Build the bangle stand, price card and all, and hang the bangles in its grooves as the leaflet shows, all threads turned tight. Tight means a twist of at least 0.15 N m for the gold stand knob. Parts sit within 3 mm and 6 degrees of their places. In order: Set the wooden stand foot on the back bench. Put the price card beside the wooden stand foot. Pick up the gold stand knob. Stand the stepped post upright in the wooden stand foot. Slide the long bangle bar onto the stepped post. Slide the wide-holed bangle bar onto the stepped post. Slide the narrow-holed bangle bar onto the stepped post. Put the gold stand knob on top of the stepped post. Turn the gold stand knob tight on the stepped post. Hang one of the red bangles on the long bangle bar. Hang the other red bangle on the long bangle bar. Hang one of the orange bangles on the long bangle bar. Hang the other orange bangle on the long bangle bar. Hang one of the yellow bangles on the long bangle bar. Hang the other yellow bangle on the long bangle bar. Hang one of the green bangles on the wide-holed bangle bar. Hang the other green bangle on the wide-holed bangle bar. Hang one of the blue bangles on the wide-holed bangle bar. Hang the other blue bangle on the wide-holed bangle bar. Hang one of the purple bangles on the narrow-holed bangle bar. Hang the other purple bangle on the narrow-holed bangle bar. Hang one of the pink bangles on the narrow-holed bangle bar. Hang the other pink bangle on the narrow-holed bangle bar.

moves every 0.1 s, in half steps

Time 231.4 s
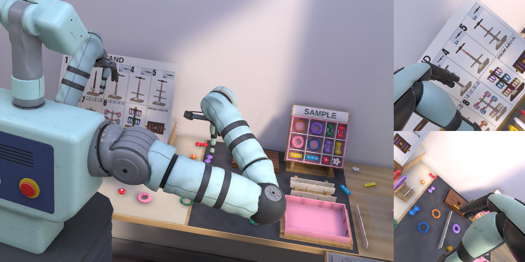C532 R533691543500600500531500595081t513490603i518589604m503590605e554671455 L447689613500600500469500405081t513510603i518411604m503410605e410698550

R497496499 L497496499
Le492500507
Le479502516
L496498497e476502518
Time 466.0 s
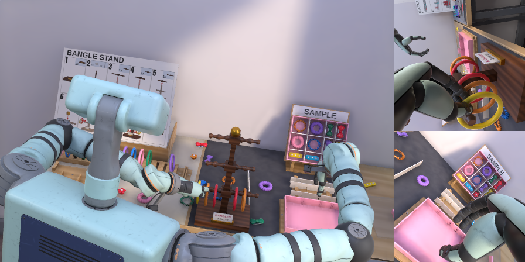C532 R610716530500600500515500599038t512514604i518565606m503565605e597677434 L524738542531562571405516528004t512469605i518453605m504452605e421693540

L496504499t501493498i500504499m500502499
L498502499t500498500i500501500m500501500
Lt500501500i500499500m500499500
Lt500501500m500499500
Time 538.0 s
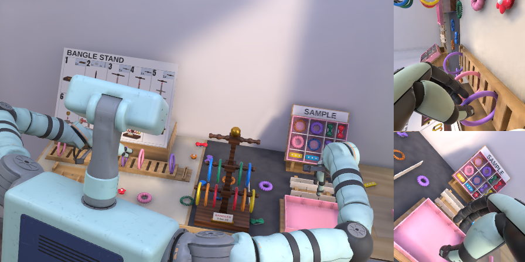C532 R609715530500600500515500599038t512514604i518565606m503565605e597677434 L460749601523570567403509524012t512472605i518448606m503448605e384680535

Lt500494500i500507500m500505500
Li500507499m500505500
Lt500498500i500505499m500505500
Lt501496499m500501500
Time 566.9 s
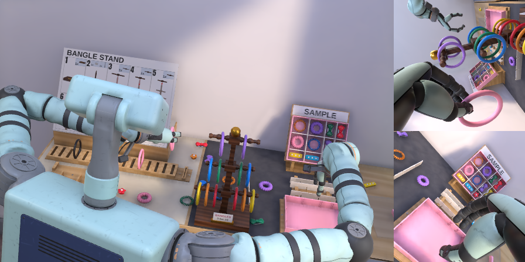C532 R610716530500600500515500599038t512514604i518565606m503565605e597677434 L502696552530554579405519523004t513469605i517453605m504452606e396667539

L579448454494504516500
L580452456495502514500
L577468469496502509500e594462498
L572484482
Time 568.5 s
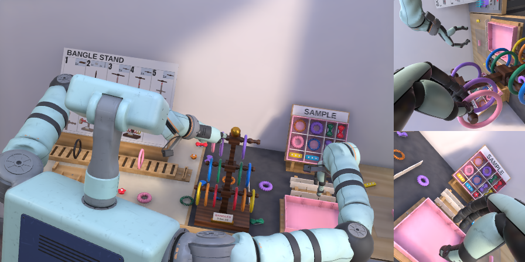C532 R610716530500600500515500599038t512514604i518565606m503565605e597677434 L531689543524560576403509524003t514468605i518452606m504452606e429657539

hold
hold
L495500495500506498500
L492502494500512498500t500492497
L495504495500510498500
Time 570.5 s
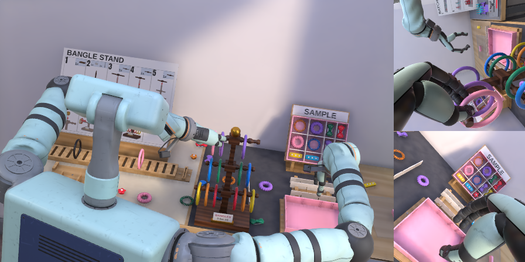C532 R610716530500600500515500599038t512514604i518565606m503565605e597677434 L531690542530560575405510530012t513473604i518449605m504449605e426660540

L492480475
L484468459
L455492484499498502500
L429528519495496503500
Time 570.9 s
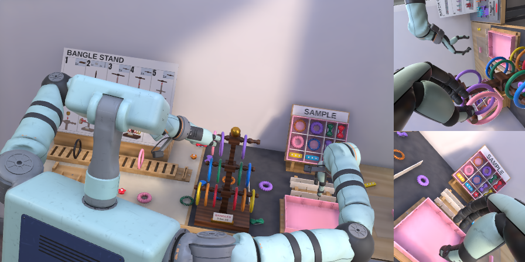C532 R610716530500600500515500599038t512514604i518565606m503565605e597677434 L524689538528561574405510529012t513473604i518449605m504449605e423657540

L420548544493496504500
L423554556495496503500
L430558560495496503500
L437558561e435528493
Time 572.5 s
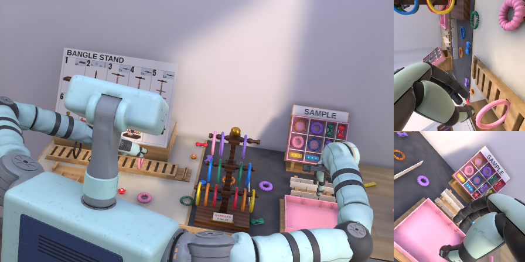C532 R609716530500600500515500599038t512514604i518565606m503565605e597677434 L473743592519571568402507521012t513473604i518449605m504449605e385676536

L501526522
hold
hold
L499496496
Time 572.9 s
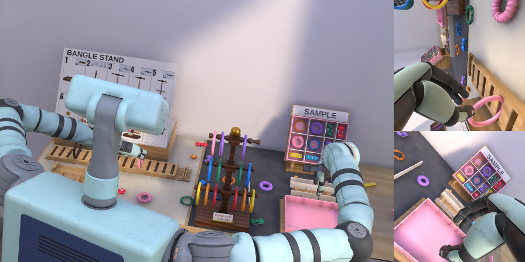C532 R610716530500600500515500599038t512514604i518565606m503565605e597677434 L473745594519570568402506521012t513473604i518449605m504449605e387678537

hold
hold
hold
L501498496
hold
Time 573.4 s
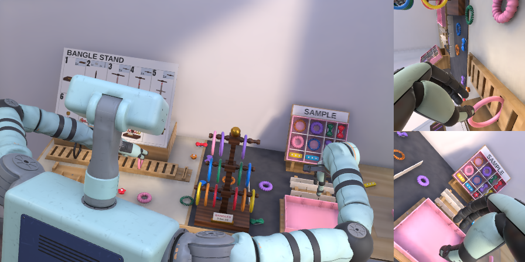C532 R610716530500600500515500599038t512514604i518565606m503565605e597677434 L473745594519570568402506521012t513473604i518449605m504449605e388679537

hold
hold
L503512514
L507526529
L506520523
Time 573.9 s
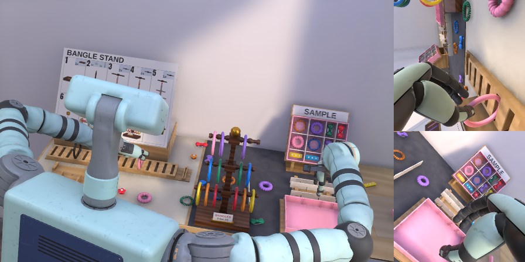C532 R609716530500600500515500599038t512514604i518565606m503565605e597677434 L474748597519571568402507521012t513473604i518449605m504449605e391680538

L500506508
L498500500
hold
hold
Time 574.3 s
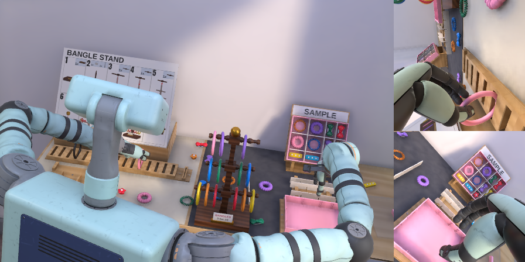C532 R609715530500600500515500599038t512514604i518565606m503565605e597677434 L475750599519570568402506521012t513473604i518449605m504449605e393680539

Lt500499500i500502500m500502500
Lt500496500i500504500m500504500
Li500504500m500504500
Li500504500m500504500
Lt500501500i500505500m500505500
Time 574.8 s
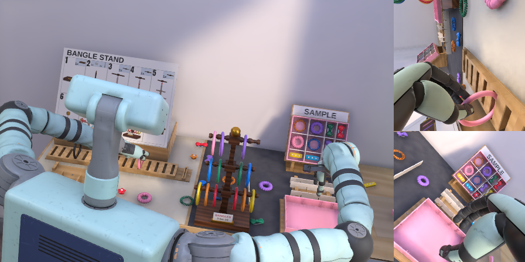C532 R610716530500600500515500599038t512514604i518565606m503565605e597677434 L475750599519570568402506521006t513471604i518452605m504452605e393680539

Lt500499500i500501500m500500499
Lt500493498i499502498m500500499
Lt500491497
Li500503499m500502500
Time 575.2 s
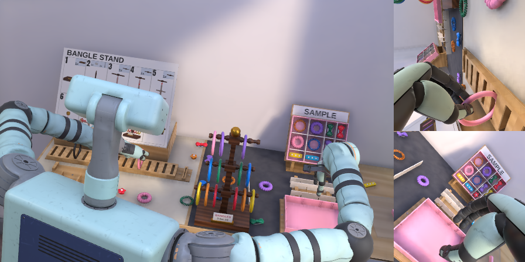C532 R610716530500600500515500599038t512514604i518565606m503565605e597677434 L475750599519570568402506521005t513470604i517453605m504452605e393680539

Lt501494498i500504499m500503499
L499494496t501495499i500505499
L499488496
L498480499
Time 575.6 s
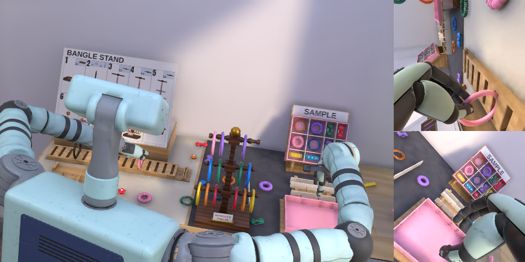C532 R610716530500600500515500599038t512514604i518565606m503565605e597677434 L475749599519570568402506521004t513470604i518453605m504453605e393680538

L499468496
L500456490
L495454470
L492456449
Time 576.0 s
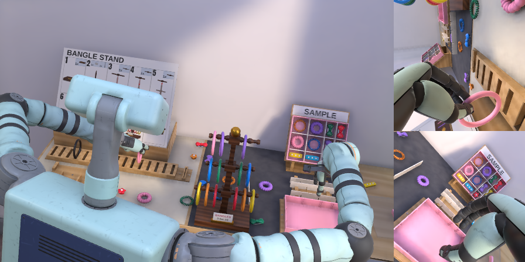C532 R610716530500600500515500599038t512514604i518565606m503565605e597677434 L474741596519570569402506520004t513470604i518453605m504453605e389674537

L492460440
L492464442
L495478464
L499492486
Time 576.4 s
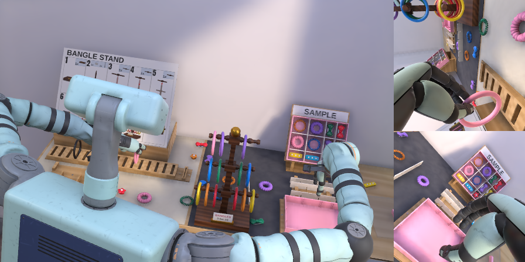C532 R609715530500600500515500599038t512514604i518565606m503565605e597677434 L472734585519570569402506520004t513470604i518453605m504453605e381672534

hold
L500498498
L504496491
L527488460
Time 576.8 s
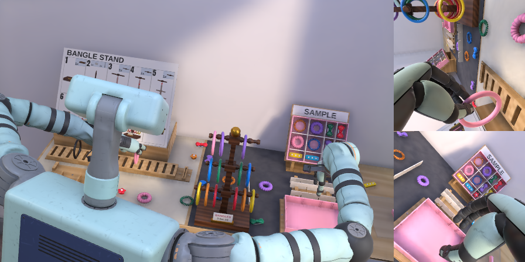C532 R610716531500600500515500599038t512514604i518565606m503565605e597677434 L473734585519570568402506520004t513470604i518453605m504453605e381672534

L553478429
L564472416502500500500
L565472414e535516516
L565472414501500498500e544514520
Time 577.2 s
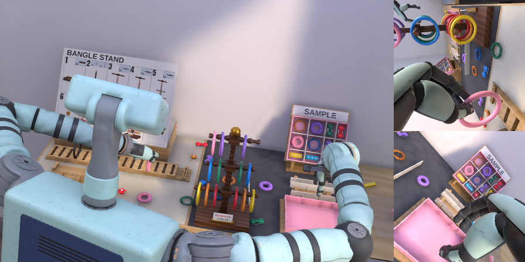C532 R610716530500600500515500599038t512514604i518565606m503565605e597677434 L486729568519570569402506520004t513470604i518453605m504453605e385677536

L566472416501502498500
L566474416502502500500
L565472414
L564472415502500500500
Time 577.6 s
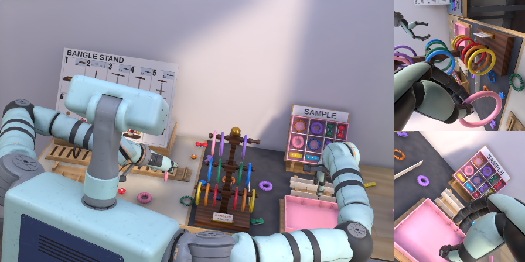C532 R610716530500600500515500599038t512514604i518565606m503565605e597677434 L499724551520569569403507521004t513470604i518453605m504453605e399680540

L564472415501500498500
L565472414501502498500e599506509
L566472416502502500500
L570468423504500499500
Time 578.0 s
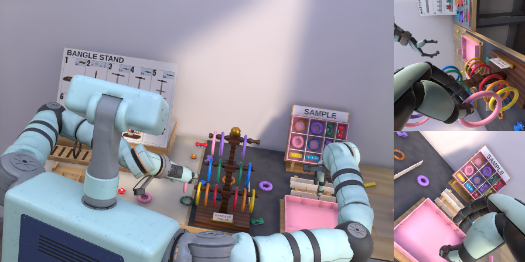C532 R610716530500600500515500599038t512514604i518565606m503565605e597677434 L515718530521568570403507522004t513470604i518453605m504453605e420682542

L577464434504500499500
L586460456504502499500
L591454478504502499500
L594452489506502499500t499494498m500501499e583466469
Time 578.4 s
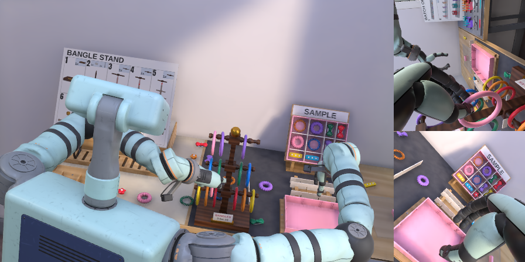C532 R610716530500600500515500599038t512514604i518565606m503565605e597677434 L535710520521566572403507522004t513470604i518453605m504453605e443679538

L596450495506502499500
L595448500506502499500
L590448507506502499500
L578450526
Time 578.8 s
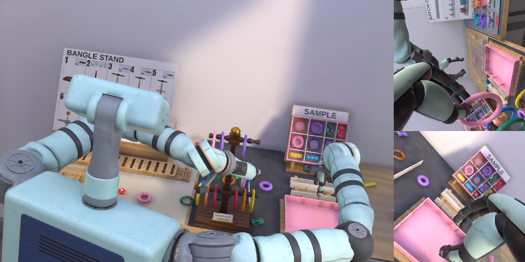C532 R610716530500600500515500599038t512514604i518565606m503565605e597677434 L556699520521563575403505523004t512470604i518453605m503452605e460671529

L563452546
L548452562
L535456566501502496500
L506464558
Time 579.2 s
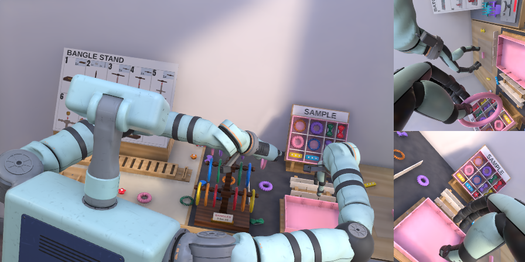C532 R610716530500600500515500599038t512514604i518565606m503565605e597677434 L569690531521563575403505523004t512470604i518453605m503452605e466667524

L474472545499500496500t502494498m500503499
L452488530
L448502515e458504531
L466504504e475500516
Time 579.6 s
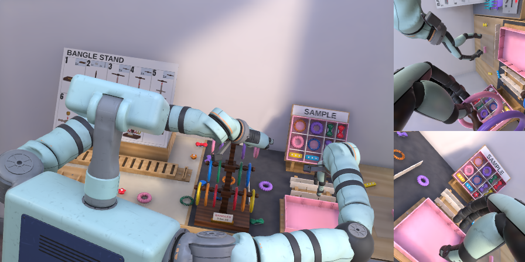C532 R610716530500600500515500599038t512514604i518565606m503565605e597677434 L561688538523563574403507523004t513470604i518453605m503453605e458666530

L486500501
hold
hold
hold
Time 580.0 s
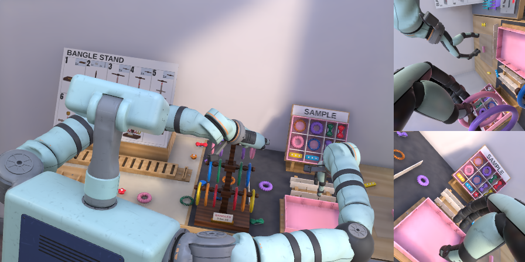C532 R610716530500600500515500599038t512514604i518565606m503565605e597677434 L560688538522563574403507523004t513470604i518453605m503453605e457666530

hold
L494496499
L494494499
L494494501
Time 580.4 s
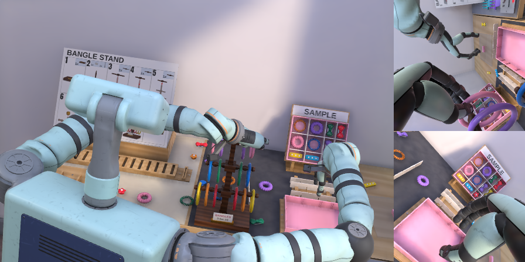C532 R610716530500600500515500599038t512514604i518565606m503565605e597677434 L560688538522563574403507523004t513470604i518453605m503453605e456666531

hold
hold
L497498497
L499502496501502496500
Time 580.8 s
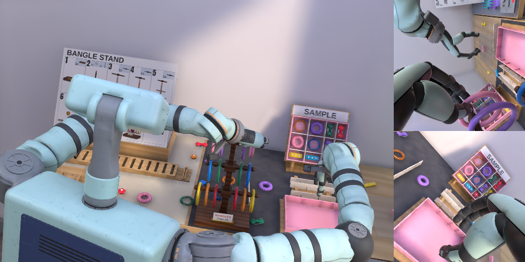C532 R610716530500600500515500599038t512514604i518565606m503565605e597677434 L560688538523563574403507523004t513470604i518453605m503453605e456666531

L499506496500504490500
L498506499
L496504499t500496499i500503499m500502500
Lt500499500i500501500m500501500
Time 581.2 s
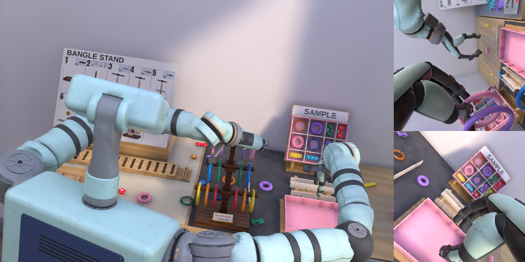C532 R610716530500600500515500599038t512514604i518565606m503565605e597677434 L560690538526562574404511525004t513470604i518453605m503453605e455669532

L497498497t500501500i500499500m500499500
Lt500501500i500499500
Lt500502500i500498500m500498500
hold
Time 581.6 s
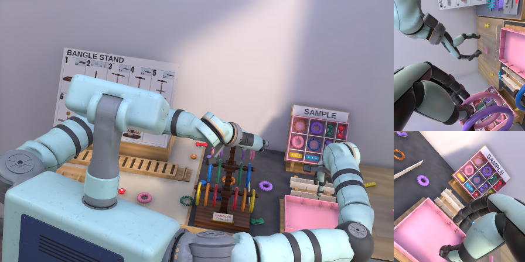C532 R610716530500600500515500599038t512514604i518565606m503565605e597677434 L560690538526562574404511525008t513472604i518451606m503451605e455669532

hold
Li500498500m500498500
hold
hold
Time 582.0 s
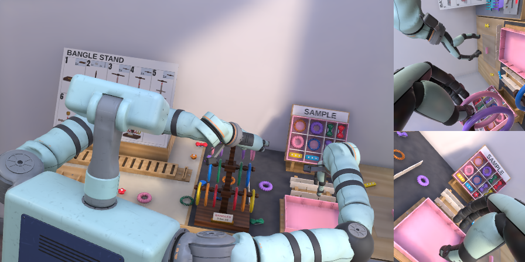C532 R610716530500600500515500599038t512514604i518565606m503565605e597677434 L560690538526562574404511525011t513472604i518449606m503449605e455669532

hold
hold
hold
hold
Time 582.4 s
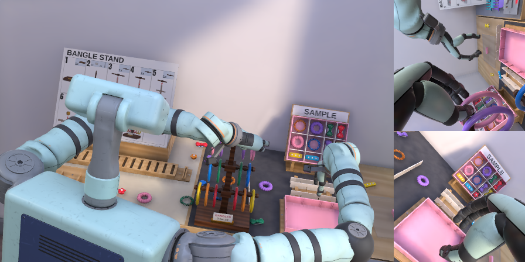C532 R610716530500600500515500599038t512514604i518565606m503565605e597677434 L560690538526562574404511525011t513472604i518449606m503449605e455669532

L499498496
hold
L498496499
hold
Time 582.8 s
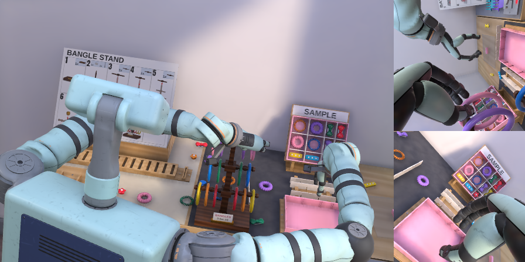C532 R610716530500600500515500599038t512514604i518565606m503565605e597677434 L560690538526562574404511525011t513472604i518449606m503449605e456669531

hold
hold
L492480477
L484466459
L453480466498500500500
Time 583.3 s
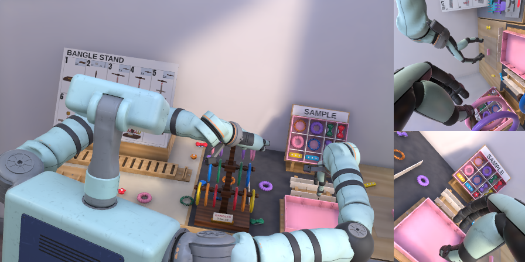C532 R610716530500600500515500599038t512514604i518565606m503565605e597677434 L559688535527562574404511525011t513472604i518449606m503449605e455667531

L420504483497500503500
L400518496495500505500
L396524503493500506500
L399528508493498506500e416506527
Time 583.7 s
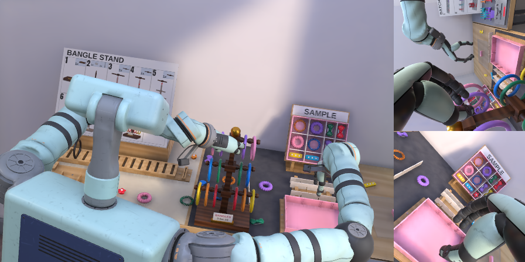C532 R610716530500600500515500599038t512514604i518565606m503565605e597677434 L539690532526565572404510525011t513472604i518449606m503449605e440668538

L402530512496498507500
L408534527496498507500
L414536546
L424540560497498503500
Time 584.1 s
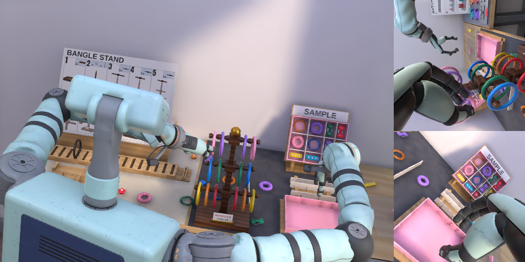C532 R610716530500600500515500599038t512514604i518565606m503565605e597677434 L520698538523568570403507524011t513472604i518449606m503449605e420671542

L433542570
L439544572499498502500
L439544572
L439542570500498500500
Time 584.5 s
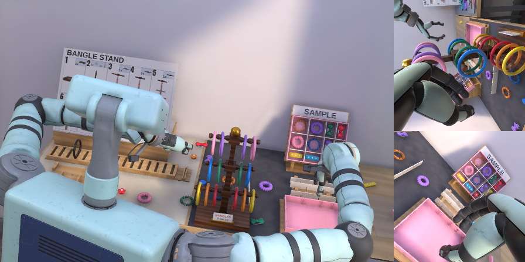C532 R610716530500600500515500599038t512514604i518565606m503565605e597677434 L506708554521569569403506523011t513472604i518449606m503449605e402677541

L439540570498498500500
L439542570499498502500
L439542570
L439542572500498500500
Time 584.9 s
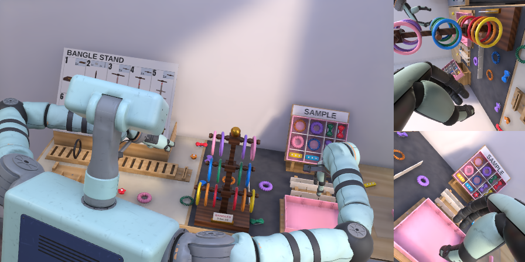C532 R610716530500600500515500599038t512514604i518565606m503565605e597677434 L493718570520570569403506522011t513472604i518449606m503449605e390679538

L439542572500496500500e472496488
L439542570
L444536565498498500500
L466520537
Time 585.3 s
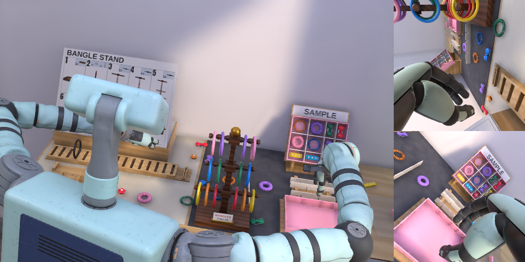C532 R610716530500600500515500599038t512514604i518565606m503565605e597677434 L480728586519570569402506520011t513472604i518449606m503449605e385677535

L488504511
hold
hold
hold
hold
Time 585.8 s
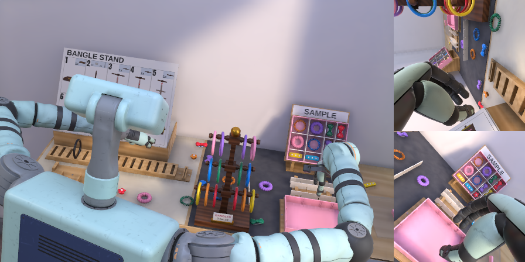C532 R610716530500600500515500599038t512514604i518565606m503565605e597677434 L479729588518570569402506520011t513472604i518449606m503449605e384677535

L501498496
L503498495
hold
hold
hold
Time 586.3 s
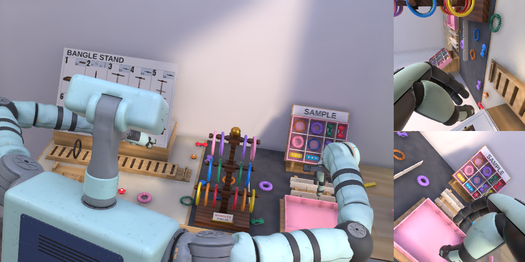C532 R610716530500600500515500599038t512514604i518565606m503565605e597677434 L479729588518570569402506520011t513472604i518449606m503449605e385677535

L509474463504498501500
L522452429509496502500
L538450421511492503500
L557458420513488503500
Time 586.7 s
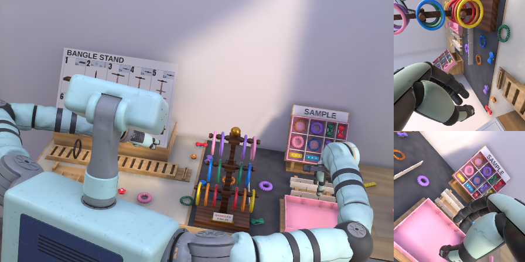C532 R609715530500600500515500599038t512514604i518565606m503565605e597677434 L484721576515567573402503517011t513472604i518449606m503449605e384679535

L563464421515488504500
L563464423517488504500
L563462423517488502500
L563462421515488503500
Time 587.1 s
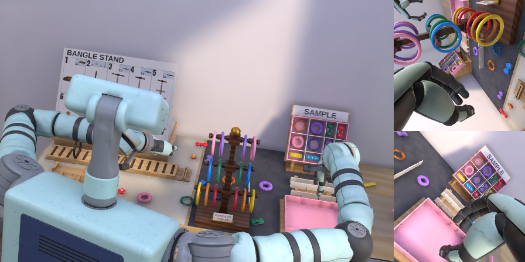C532 R610716531500600500515500599038t512514604i518565606m503565605e597677434 L498714559506558581400500508011t513473604i518449606m503449605e400685540

L563464421515488504500
L564464423518488506500e625504505
L566462426518488506500e631498495
L570460432517488504500
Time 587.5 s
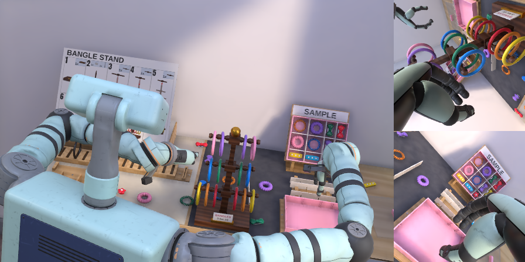C532 R610716530500600500515500599038t512514604i518565606m503565605e597677434 L512706543497548588400496499011t513472604i518449606m503449605e428686541

L576458442519486504500
L581456451522484505500
L582456455522484507500
L578456465522486505500e601474442
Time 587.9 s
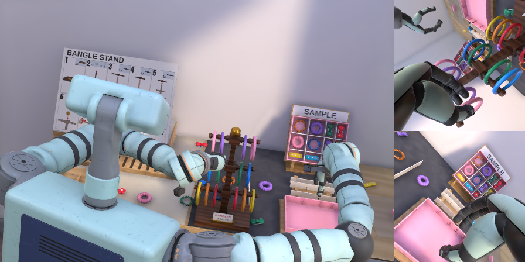C532 R610716530500600500515500599038t512514604i518565606m503565605e597677434 L530696531485534593401493486011t513472604i518449606m503449605e456685531

L556470495517490502500e561468463
L528486522513494501500
L508494525506496501500
hold
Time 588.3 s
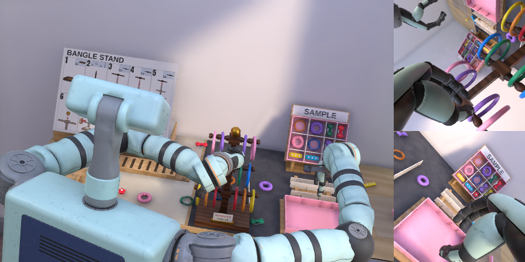C532 R610716530500600500515500599038t512514604i518565606m503565605e597677435 L539692532478525594402493479011t513472604i518449606m503449605e464680525

hold
hold
hold
hold
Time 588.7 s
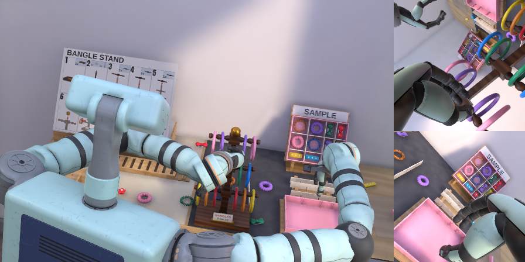C532 R610716530500600500515500599038t512514604i518565606m503565605e597677434 L539692533478525594402493479011t513472604i518449606m503449605e464680525

L494498501
hold
hold
L496496499
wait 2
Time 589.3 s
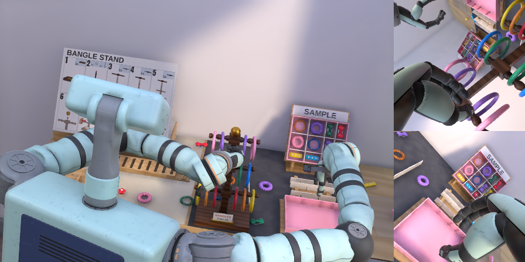C532 R610716530500600500515500599038t512514604i518565606m503565605e597677434 L539692533478525594402493479011t513472604i518449606m503449605e464680526

L491502521500502500500
L487504540
L489502531500502498500
L493500514
